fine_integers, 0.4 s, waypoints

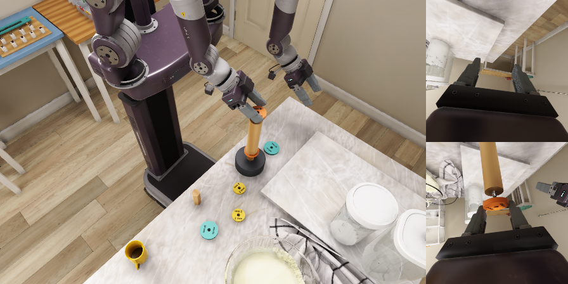R 430 -26 308, 64 29 -71, -41 91 0, 50. L 492 236 194, 70 8 -71, -11 99 0, 70. Base. Camera 697 -547 981, -37 43 -82, 78 63 -2
42955,-2558,30789,-4937,23139,2101,5048,49209,23603,19352,-1303,23537,541,6997,0,0,0

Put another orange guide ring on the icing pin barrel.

42857,-2545,28824,-4939,23147,2100,4050,49232,23598,19341,-1303,23539,541,6997,9,5,1
